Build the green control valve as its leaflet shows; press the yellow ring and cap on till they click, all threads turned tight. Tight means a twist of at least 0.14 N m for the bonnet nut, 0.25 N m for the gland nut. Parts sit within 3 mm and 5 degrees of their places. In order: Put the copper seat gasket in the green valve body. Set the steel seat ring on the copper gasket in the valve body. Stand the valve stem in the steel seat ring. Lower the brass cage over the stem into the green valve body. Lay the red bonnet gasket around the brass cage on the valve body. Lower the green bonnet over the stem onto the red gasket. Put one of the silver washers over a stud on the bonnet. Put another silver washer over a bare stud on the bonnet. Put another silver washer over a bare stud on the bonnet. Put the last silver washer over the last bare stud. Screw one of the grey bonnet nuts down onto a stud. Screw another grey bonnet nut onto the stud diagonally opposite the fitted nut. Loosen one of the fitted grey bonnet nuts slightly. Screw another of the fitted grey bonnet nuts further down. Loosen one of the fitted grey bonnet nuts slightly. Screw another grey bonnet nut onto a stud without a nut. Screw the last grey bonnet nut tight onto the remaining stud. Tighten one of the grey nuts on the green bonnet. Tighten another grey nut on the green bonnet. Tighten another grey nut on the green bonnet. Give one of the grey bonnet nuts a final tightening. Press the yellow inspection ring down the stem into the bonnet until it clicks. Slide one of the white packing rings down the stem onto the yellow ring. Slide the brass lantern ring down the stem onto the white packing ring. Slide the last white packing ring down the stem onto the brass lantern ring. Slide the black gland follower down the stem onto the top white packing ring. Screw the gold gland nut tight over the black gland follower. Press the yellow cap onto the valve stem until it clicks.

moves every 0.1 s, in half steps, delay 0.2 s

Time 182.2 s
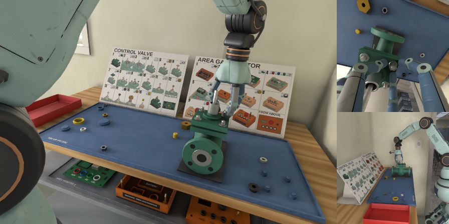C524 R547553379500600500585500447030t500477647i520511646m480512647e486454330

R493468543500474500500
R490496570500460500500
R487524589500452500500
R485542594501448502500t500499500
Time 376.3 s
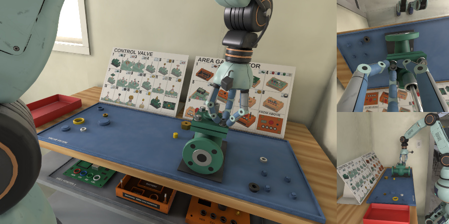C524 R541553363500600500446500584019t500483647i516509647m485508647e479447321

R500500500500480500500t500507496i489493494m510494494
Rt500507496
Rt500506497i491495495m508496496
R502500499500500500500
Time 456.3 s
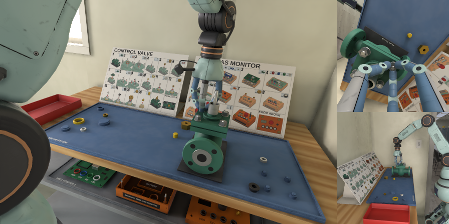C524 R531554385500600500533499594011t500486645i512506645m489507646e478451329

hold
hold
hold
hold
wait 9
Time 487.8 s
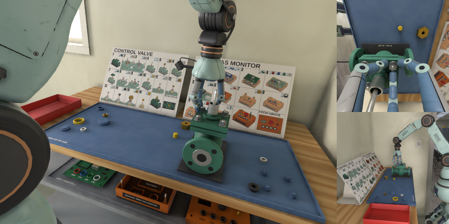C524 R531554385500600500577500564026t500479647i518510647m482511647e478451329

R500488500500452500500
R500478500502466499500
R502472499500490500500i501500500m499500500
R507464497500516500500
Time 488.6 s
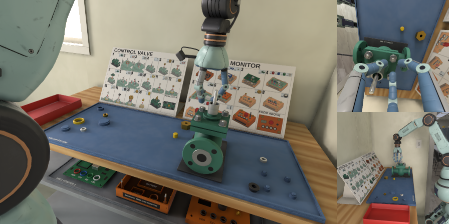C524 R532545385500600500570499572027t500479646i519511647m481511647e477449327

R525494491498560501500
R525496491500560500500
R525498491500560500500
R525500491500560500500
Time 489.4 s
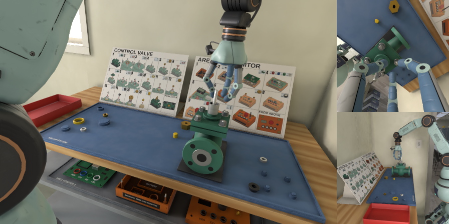C524 R543542381500600500599500489027t500479646i519511647m481511647e481451327

R513534494500532500500
R505524498500516500500
hold
hold
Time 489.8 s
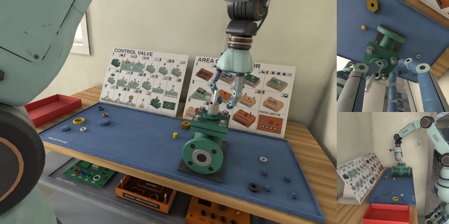C524 R547547379500600500590500455027t500479646i519511647m481511647e485453328

hold
R500512500500490500500
R502522499500482500500
R502526499500486500500
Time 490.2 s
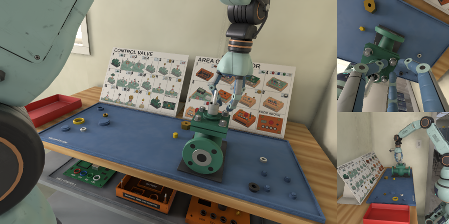C524 R547549379500600500589500455027t500479646i519511647m481511647e485453328

R499522498500490500500t500505500i495498500m504498500
R497512499500474500500
R500504500500456500500t500505500i495498500m504498500
R501500502500458500500t500505500i495497500m504497500
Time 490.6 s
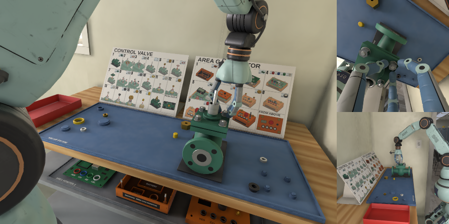C524 R547554379500600500594500466023t500481647i517510647m482510647e486454329

R500500500502470499500t500501500i495497500m504497500
R500500500502484499500t500499500i499499500m505497500
R502500499500496500500t500508497i491494495m508496496
R500500500t500519490i478487485m520489486
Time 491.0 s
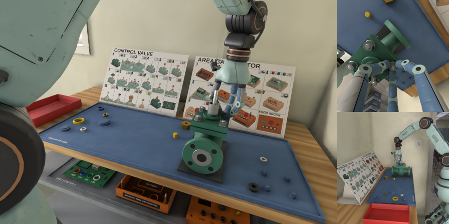C524 R547554379500600501600500492016t500484647i513508648m486508647e486454330

Rt500526485i469483476m529484477
Ri470483476
Rt500524485m528484477
Rt500524485i470481475m529484476
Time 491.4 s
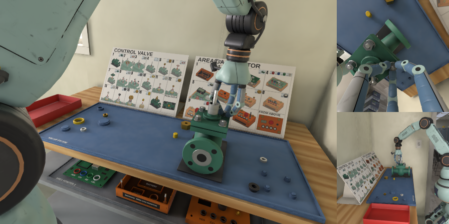C524 R547554379500600500600500493011t500486646i511507646m488506646e486454330

Rt500525484m530484475
Ri470481474m531484475
Rt500526483i469480473m531484474
Ri468480472m532483473
Rt500527482i468480471m533483472
Ri467479470
Rt500528481i467479469m534483470
hold
Rt500529480i466478468m535482469
Ri465478467m535482468
Rt500530479i465478466m536481467
Rt500530478i464477465m536481466
Rt500531478m537481466
hold
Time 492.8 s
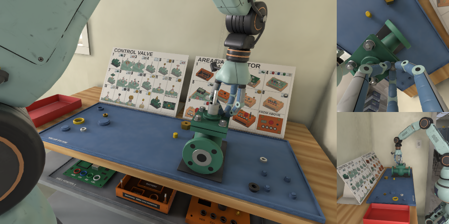C524 R547554379500600500600500493010t500487646i511508646m488506646e486454330

hold
R502498499500524500500
R502498499500544500500
R502496499500532500500
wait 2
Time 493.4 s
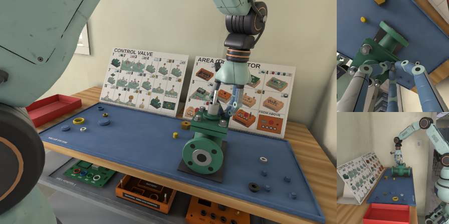C524 R547554379500600500597500474010t500487646i511507646m488506646e486454330

R502498499500522500500
R502498499500542500500
R502496499500532500500
hold
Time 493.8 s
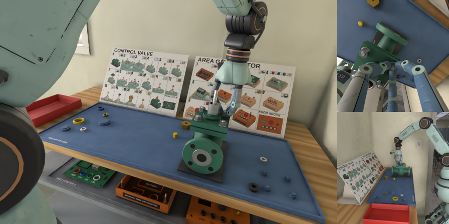C524 R547554379500600501592500461010t500487646i511507646m488506646e486454330

hold
hold
hold
R502498499500518500500
R502498499500532500500m537482466
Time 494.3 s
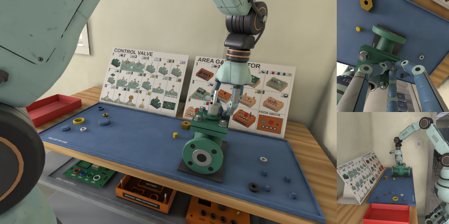C524 R547554379500600501588500453010t500487646i511507646m488506646e486454330

R502496499500524500500
hold
hold
R502496499499524498500
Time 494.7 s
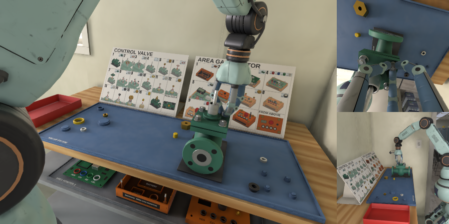C524 R547554379500600501580501439010t500487646i511507646m488507646e486454330

R502498499498542501500
R502496499500530500500
hold
R502496499500502500500
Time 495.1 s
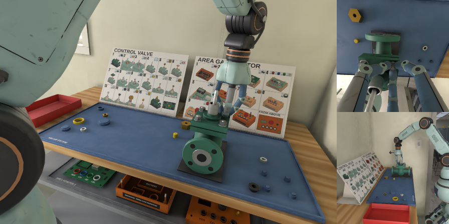C524 R547554379500600500567500426010t500487646i511507646m489507646e487454330

hold
hold
R502496499500524500500
R502496499500544500500
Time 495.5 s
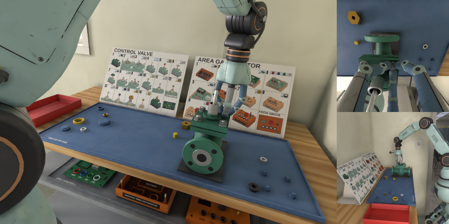C524 R547554379500600500565500424010t500487646i511507646m489507646e486454330

R502496499500530500500
R502496499500510500500
hold
hold
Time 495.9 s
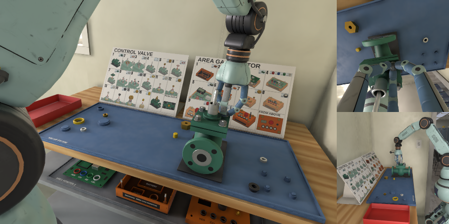C524 R547554379500600500548500413010t500487646i511507646m489507646e486454330

R502496499500512500500
R502496499500522500500
hold
hold
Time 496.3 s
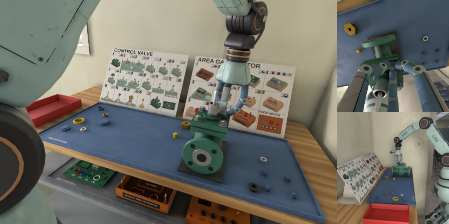C524 R547554379500600500543500410010t500487646i511507646m489507646e486454330

R502496499499502498500
hold
hold
Rt499524484i470483475m529484477
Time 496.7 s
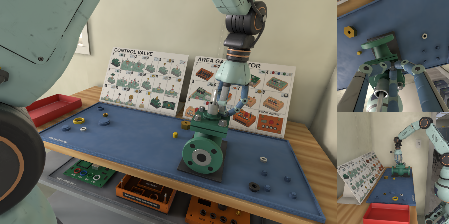C524 R547554379500600500539500408010t500487646i511507646m489508646e486454330

Rt500509496i488493494m511494494
Rt500499500i501500500m499500500
Rt500497500i503501500m498501500
Rt500496499i504502499m497503499
R500500500t500494500i506503500m495503500
Ri505503500m495502500
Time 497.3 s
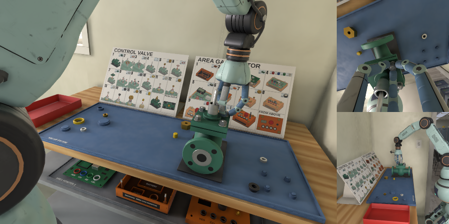C524 R547554379501600500539500408016t500483646i514508647m487509646e486454330

Rt500497501
Ri501501500
hold
hold
R500500500501470502500m500499501
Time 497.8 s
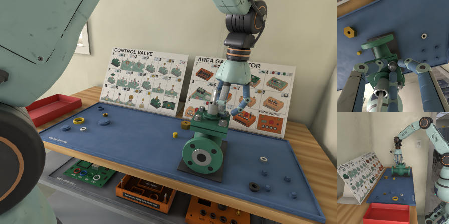C524 R547554379501600500539500408027t500478647i519511646m482511646e486454330

R500500500501442502500
R500500500500434500500
R500500500500432500500
R500500500500430500500
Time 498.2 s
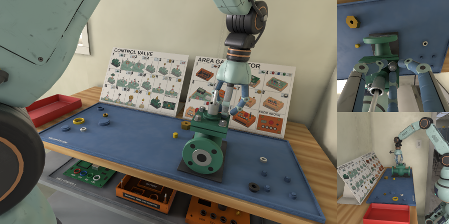C524 R547554379500600500563500422027t500478647i519511646m481511647e486454330

R500500500502434499500t500505500i496498500m505497500
R500500500502436499500
R500500500500442500500t500506500i496498500m505497500
R500500500500458500500t500505500i496497500m506497499
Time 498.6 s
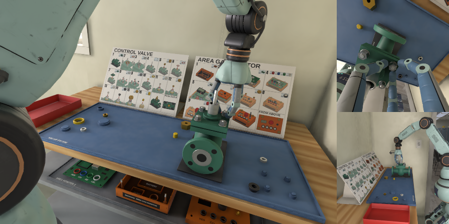C524 R547554379500600500593500464023t500481647i517510647m484509647e486454330

R500500500500472500500t500506500i496497500m506497499
R500500500500484500500t500500499i496497500m501499499
Rt500507496i492496496m509495495
Rt500520489i477487484m525486483
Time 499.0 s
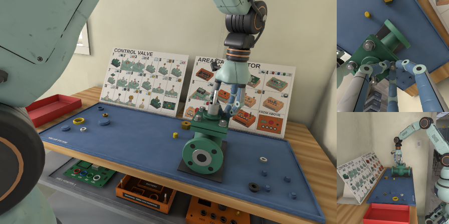C524 R547554379500600500600500491015t500485648i514508647m487507648e486454329

Rt500526485i471483477m531483476
Ri472484478
hold
R500498500500502500500
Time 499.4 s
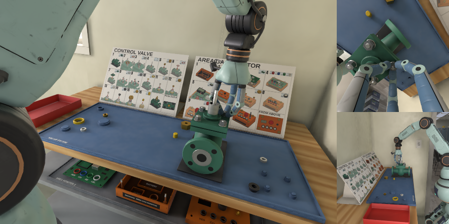C524 R547554379500600500600500493011t500487646i512507646m489507646e486454330

hold
R500498500500502500500
R500498500500504500500
R500498500500504500500
R500498500500504500500
